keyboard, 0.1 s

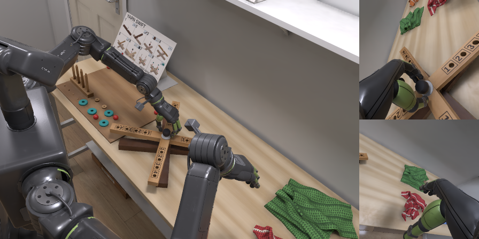R 188 657 480, 0 100 0, 89 0 45, 96, tips 15 -12 123, 21 106 124, 4 106 125, -13 107 122, -28 104 102. L 30 910 915, -1 100 1, -93 -1 36, 39, tips 14 -20 124, 23 -74 126, 6 -73 125, -10 -40 64, -21 -39 59. Base. Camera 1023, 6 67 74, 100 -9 0

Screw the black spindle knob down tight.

L> q6
